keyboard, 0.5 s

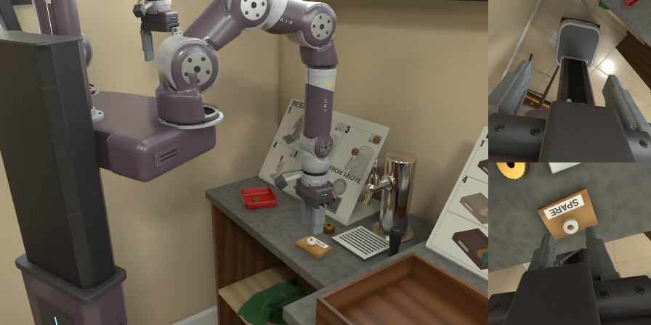R 161 599 998, -1 100 0, 41 0 -91, 40. L -229 212 1258, 0 100 0, 83 0 -55, 94. Base. Camera 674, -1 39 92, 100 2 0

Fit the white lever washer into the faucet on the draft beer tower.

R> f4
